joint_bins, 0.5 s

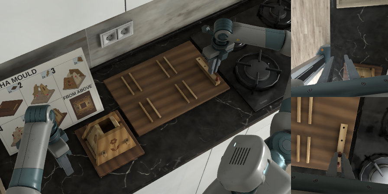R joints 102 69 -94 110 -84 96 -129, 529 -436 64, 0 0 -100, -17 -99 0, 11. L joints -43 133 53 100 129 -97 -48, 509 330 207, -24 1 -97, 97 0 -24, 33. Torso joints 640. Base. Camera -41 471 1430, 40 -36 -84, -66 -75 1

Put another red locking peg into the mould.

145 98 135 145 152 137 178 0 128 128 128 128 128 128 128 65 128 128 128 128
